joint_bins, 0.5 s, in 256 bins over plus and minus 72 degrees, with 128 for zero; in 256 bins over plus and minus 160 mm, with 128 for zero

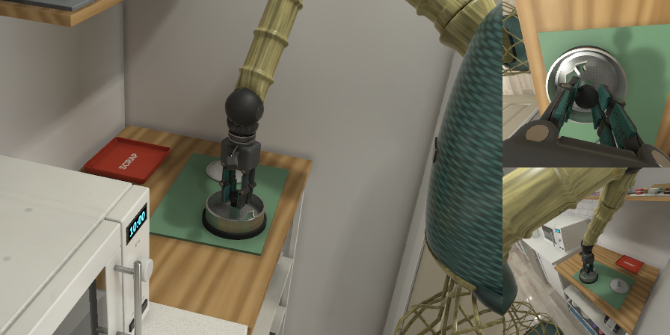R joints 121 24 27 119 98 35 2, 608 -153 83, 0 1 -100, 96 -29 0, 33. Torso joints 817. Base. Camera 311 1070 860, 19 -85 -48, -96 -26 8

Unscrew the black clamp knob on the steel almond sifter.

125 133 133 128 125 134 30 0 128 128 128 128
